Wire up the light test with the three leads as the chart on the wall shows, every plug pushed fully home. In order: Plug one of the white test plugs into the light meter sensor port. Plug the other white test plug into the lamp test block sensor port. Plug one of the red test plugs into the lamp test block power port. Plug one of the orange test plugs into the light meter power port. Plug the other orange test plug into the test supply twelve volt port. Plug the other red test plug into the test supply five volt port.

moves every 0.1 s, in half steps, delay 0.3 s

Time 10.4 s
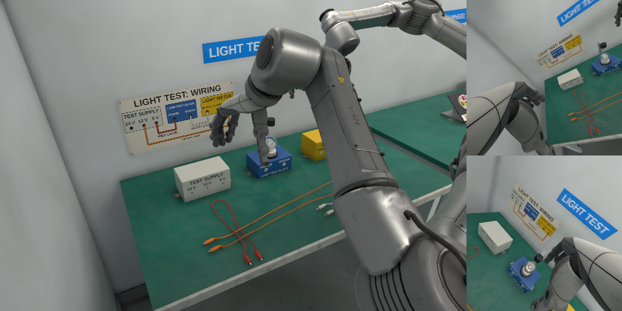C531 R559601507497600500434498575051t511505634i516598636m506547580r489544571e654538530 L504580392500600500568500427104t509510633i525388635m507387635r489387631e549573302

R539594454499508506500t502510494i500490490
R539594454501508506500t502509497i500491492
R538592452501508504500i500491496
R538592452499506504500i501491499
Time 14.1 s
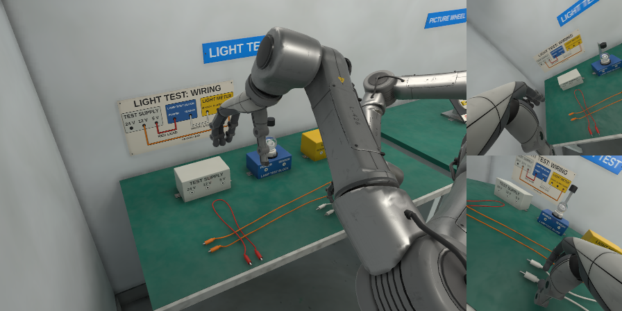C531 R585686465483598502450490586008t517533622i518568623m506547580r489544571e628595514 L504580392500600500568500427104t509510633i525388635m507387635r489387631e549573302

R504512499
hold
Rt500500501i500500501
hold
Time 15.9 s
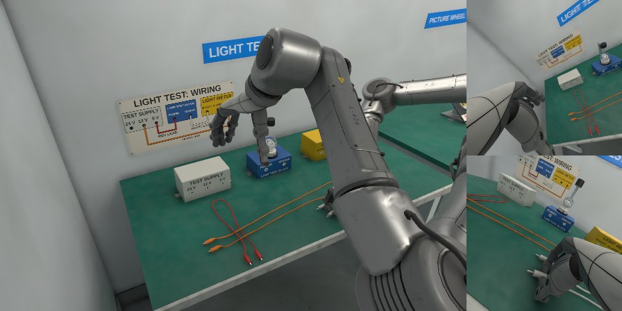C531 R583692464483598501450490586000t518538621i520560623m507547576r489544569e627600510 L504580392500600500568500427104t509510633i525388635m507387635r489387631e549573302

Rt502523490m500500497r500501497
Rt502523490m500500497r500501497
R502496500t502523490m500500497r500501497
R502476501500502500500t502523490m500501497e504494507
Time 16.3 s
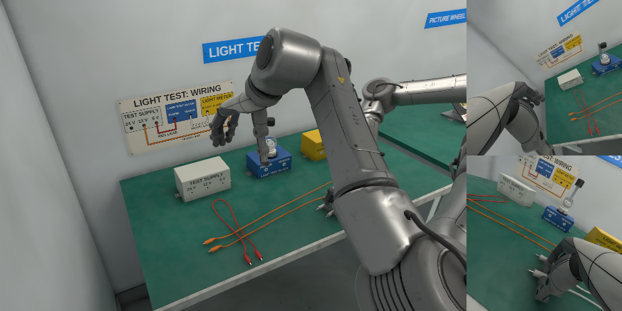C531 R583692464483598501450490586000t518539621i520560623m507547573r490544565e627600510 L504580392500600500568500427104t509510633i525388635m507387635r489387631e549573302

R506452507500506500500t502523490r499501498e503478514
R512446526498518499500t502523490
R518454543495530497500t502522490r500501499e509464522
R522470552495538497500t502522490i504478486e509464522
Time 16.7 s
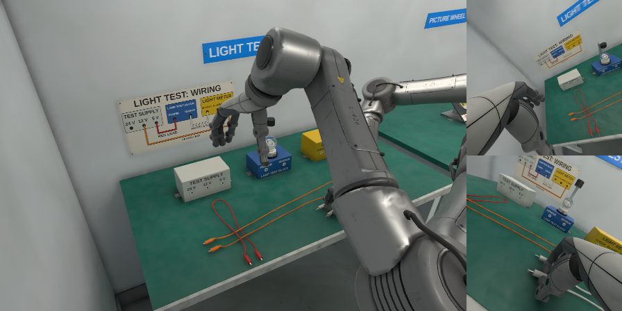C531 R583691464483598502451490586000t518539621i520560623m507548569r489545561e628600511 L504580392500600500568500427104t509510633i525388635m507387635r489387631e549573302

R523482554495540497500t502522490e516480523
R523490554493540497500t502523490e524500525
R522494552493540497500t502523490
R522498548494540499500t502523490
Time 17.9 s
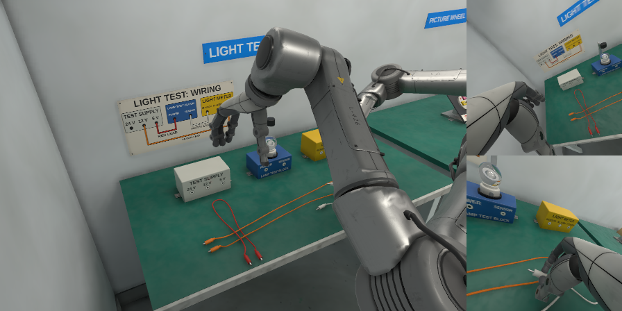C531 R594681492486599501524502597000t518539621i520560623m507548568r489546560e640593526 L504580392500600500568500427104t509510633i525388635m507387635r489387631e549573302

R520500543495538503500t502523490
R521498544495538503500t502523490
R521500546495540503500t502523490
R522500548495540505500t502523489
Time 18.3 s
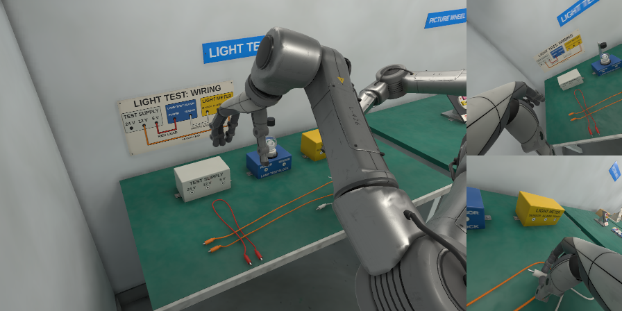C531 R598681501486599501550507586000t518539621i520560623m507548568r489546560e647595530 L504580392500600500568500427104t509510633i525388635m507387635r489387631e549573302

R520502551497538505500t502523489
R520502553497538505500t502522489
R521502555497540505500t502522490
R520504561497538505500t502522490
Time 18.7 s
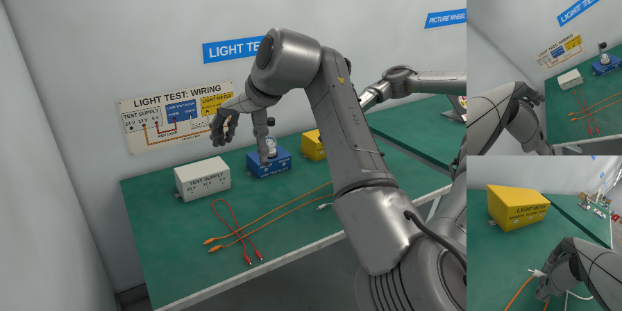C531 R601681510483599502572511568000t518539621i520560623m507548568r489546560e655596535 L504580392500600500568500427104t509510633i525388635m507387635r489387631e549573302

R519508563497534505500t502522490
R511508557499522504500t502522490
R506508542499510502500t502522490
R501504522t502522490
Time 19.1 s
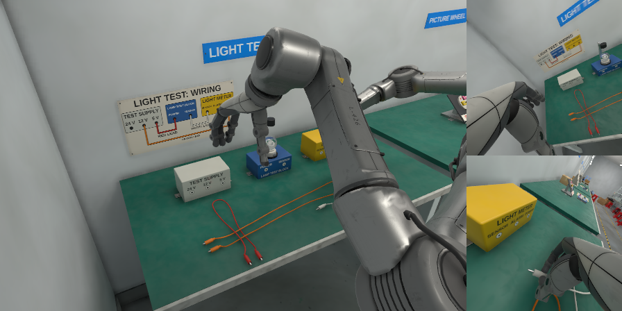C531 R605682522481598504588515545000t518539621i520560623m507548568r489546560e663598539 L504580392500600500568500427104t509510633i525388635m507387635r489387631e549573302

R502500508t502523490
Rt502523490
Rt502522490
Rt502523490
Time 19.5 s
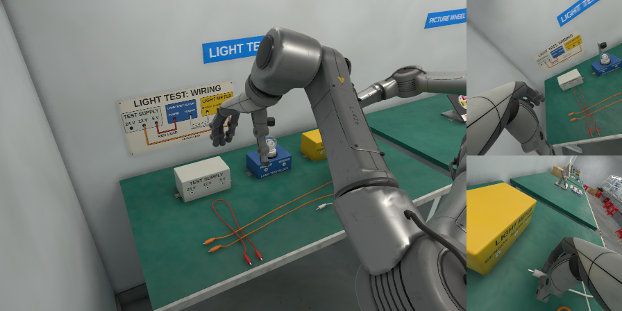C531 R606684531480598505592517535000t518539621i520560623m507548568r489546560e666598540 L504580393500600500568500427104t509510633i525388635m507387635r489387631e549573302

Rt502523490
Rt502523490
Rt502523489
Rt502523489
Rt502522489
Rt502522490
Rt502522490
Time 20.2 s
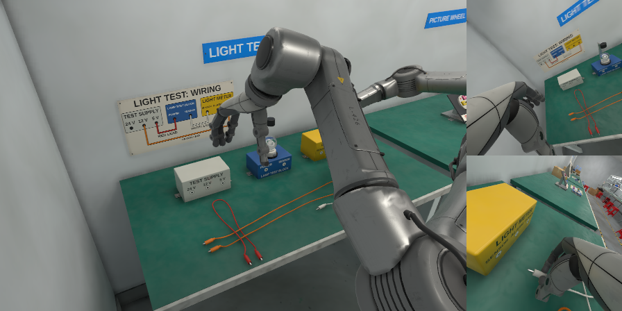C531 R606684531480598505592517536000t518539621i520560623m507548568r489546560e667598540 L504580392500600500568500427104t509510633i525388635m507387635r489387631e549573302

Rt502522490
R500500502t502523489
R493500516500504500500t502523489
R487500532500506500500t502523489
R483498541500508500500t502523489
R481498543498508500500t502523489
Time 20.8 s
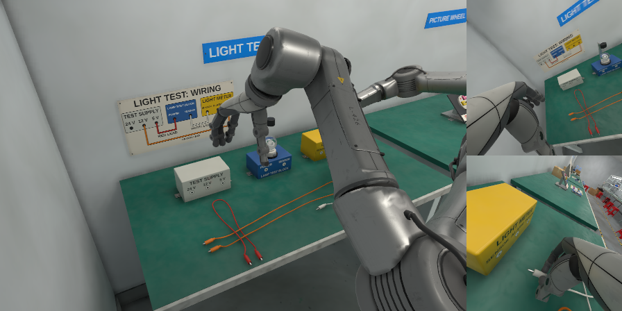C531 R606684532480598505592517536000t518539621i520560623m507548568r489546560e666598540 L504580392500600500568500427104t509510633i525388635m507387635r489387631e549573302

R481498541498508500500t502523489
R482500539500506502500t502523489
R488500529t502523489
R493498522t502523489
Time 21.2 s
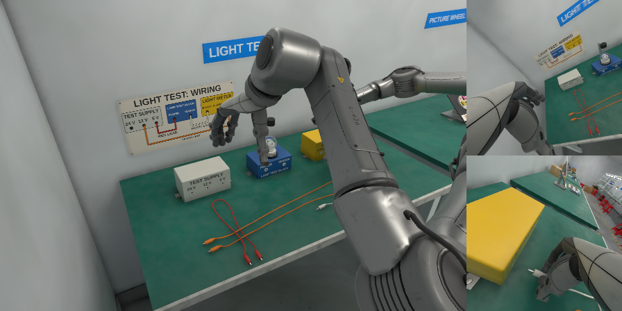C531 R602684540481598505594517530000t518539621i520560623m507548568r489546560e664598539 L504580392500600500568500427104t509510633i525388635m507387635r489387631e549573302

R495498515500500500500t502523489
R495498515t502523489
R495498515t502523489
R494498518t502523490
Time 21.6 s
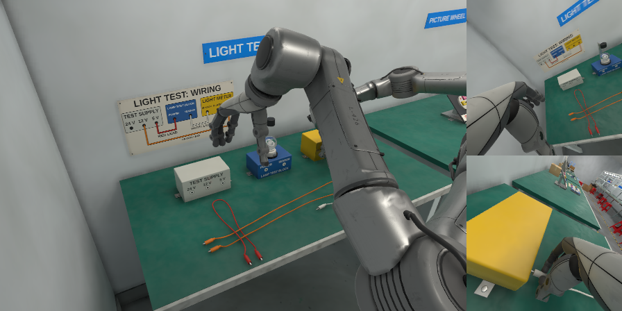C531 R599684546480598506594517528000t518539621i520560623m507548568r489546560e662598538 L504580392500600500568500427104t509510633i525388635m507387635r489387631e549573302

R494500518t502523490
R494500520t502523490
R496498519t502523489
R497500513t502523489
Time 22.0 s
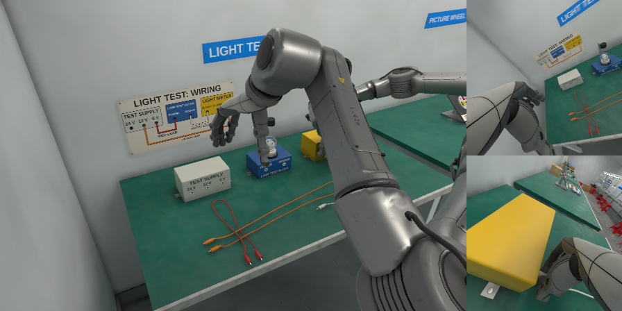C531 R598684548481598505594517528000t518540621i519560623m507548568r489546560e661598537 L504580392500600500568500427104t509510633i525388635m507387635r489387631e549573302

Rt502523489
R498500511t502523490i505477485
Rt502523490
Rt502523490
Rt502523490
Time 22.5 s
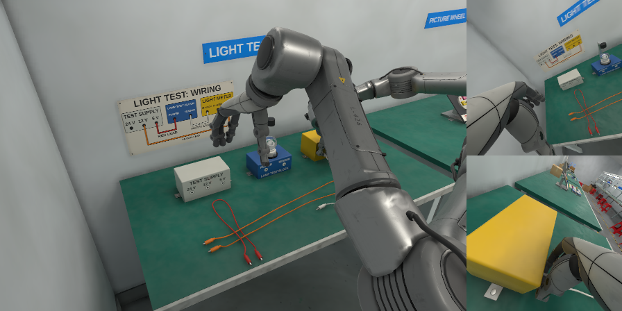C531 R597684549481598505594517528000t518540621i519560623m507548568r489546560e660598537 L505580392500600500568500427104t509510633i525388635m507387635r489387631e549573302

Rt502523490
Rt502518493i504482490
R500500508t500506498i501493497
R501500504t500499500i500499500
R502502501i500500499
Ri500500499
R503498497t500500499i500501500
R503494497t500498500i500502500
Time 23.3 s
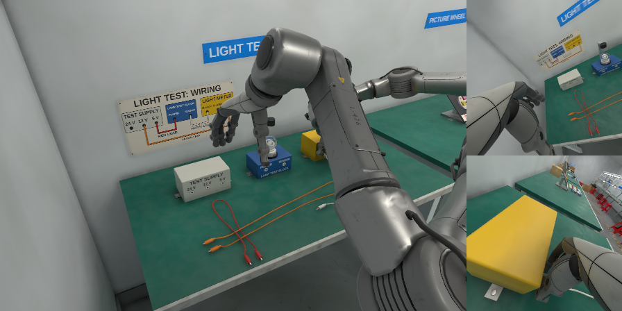C531 R597684550481598506594517528000t518538621i519561624m507548568r489546560e660598537 L504580392500600500568500427104t509510633i525388635m507387635r489387631e549573302

R506484499t499496500i499504500
R509472494
R510456481t500498500i500504500m500499505r500498504
R510446465500498500500t500500501i500502500m500498507r500499506
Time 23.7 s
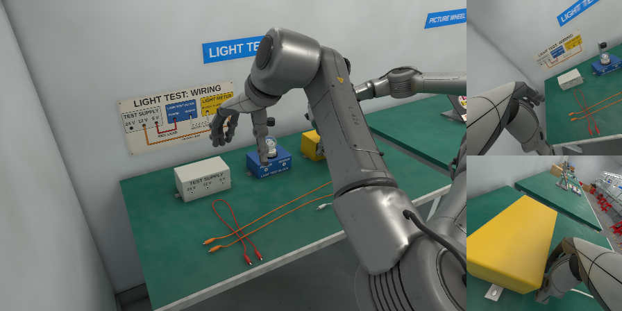C531 R597684550481598506594517528003t517536621i519563624m507548568r489546560e660598538 L504580393500600500568500427104t509510633i525388635m507387635r489387631e549573302

R502456448500486498500m500499508r500499507
R494472438501472498500m500500507r500499506
R489486437501464498500m500501504r500499505
R489492445501462496500m500500502r500499503
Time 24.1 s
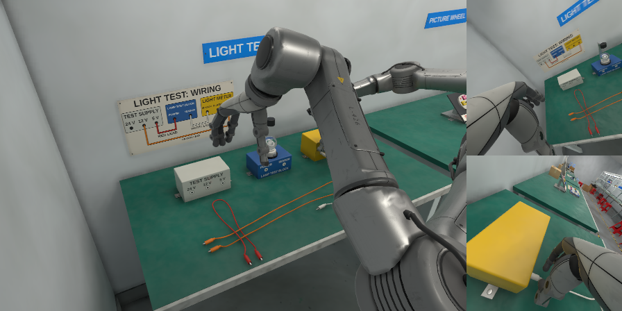C531 R599676546480598506594517529008t517533622i518568623m507547572r489545564e663593540 L504580393500600500568500427104t509510633i525388635m507387635r489387631e549573302

R490496449501462496500m500500502
R491496453501462498500t500499500r500500501
R491496453501462498500
R492496457503464497500
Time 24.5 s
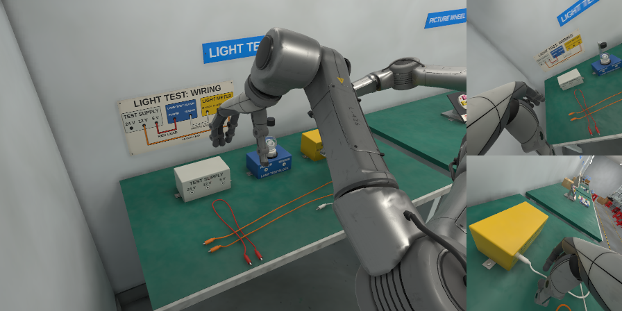C531 R596672533481598503585515550007t517534622i518568624m507547579r489544570e660590539 L504580392500600500568500427104t509510633i525388635m507387635r489387631e549573302

R492498457504464499500
R492498457502462500500
R492498459502462500500e486496493
R493498461504464499500e484496491
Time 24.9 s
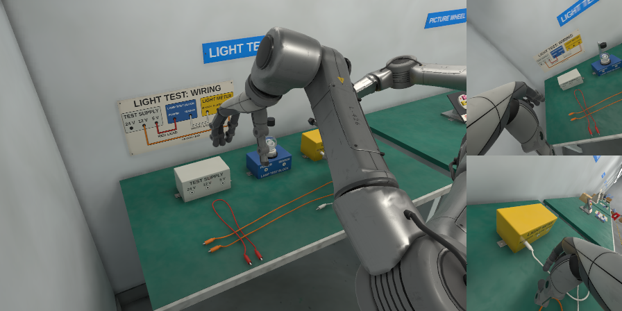C531 R594672524483599500569512571008t517533622i518568624m507546580r489544571e656588537 L504580392500600500568500427104t509510633i525388635m507387635r489387631e549573302

R492498459504464499500e481494490
R492498459504462499500e481492490
R492500459504462499500e484492491
R493500461502462500500
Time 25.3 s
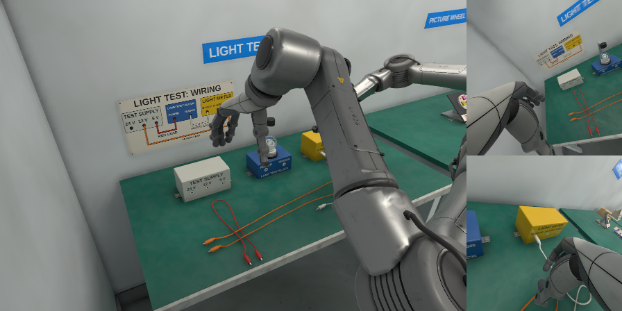C531 R592672516484599498551510586008t517533622i518568624m507546580r489544571e653586536 L504580392500600500568500427104t509510633i525388635m507387635r489387631e549573302

R493502461502464500500
R494504458502464501500
R492504459504462501500
R492506459504462501500
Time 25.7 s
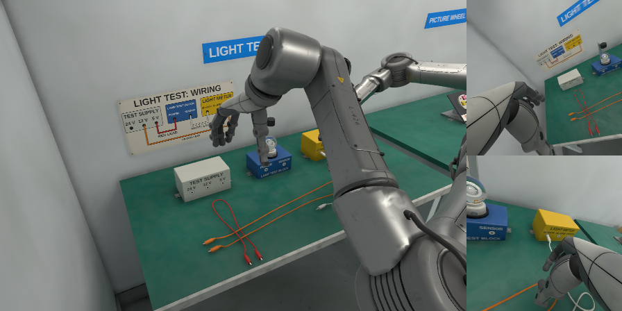C531 R590672507486599496522507597008t517533622i518568624m507546580r489544571e650584534 L504580392500600500568500427104t509510633i525388635m507387635r489387631e549573302

R494510456502462501500
R493512454502462501500
R492514455502464501500
R491516453502464501500
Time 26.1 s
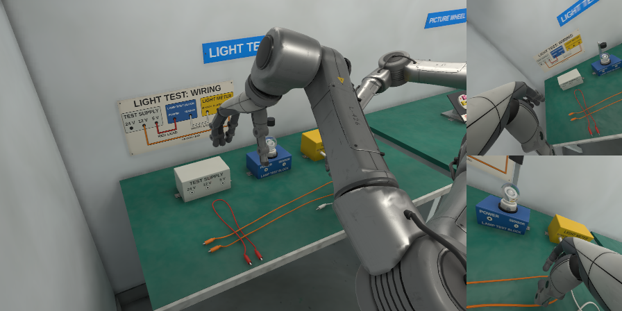C531 R588673498487599495496504600008t517533622i518568624m507546580r489544571e646583532 L504580392500600500568500427104t509510633i525388635m507387635r489387631e549573302

R491522451503462503500
R490526449503464503500
R491526453500474502500
R493522461500484502500
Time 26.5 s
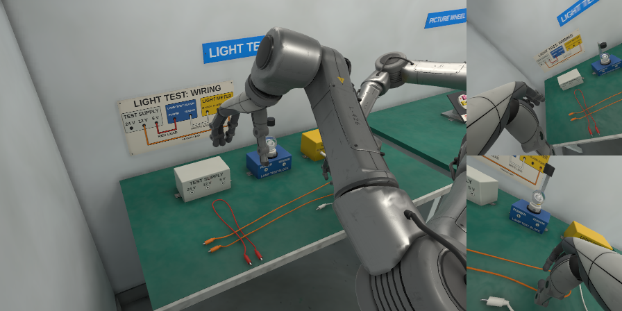C531 R585676488488599494469502595008t517533622i518568624m507546580r489544571e642583529 L504580392500600500568500427104t509510633i525388635m507387635r489387631e549573302

R497512478
hold
hold
hold
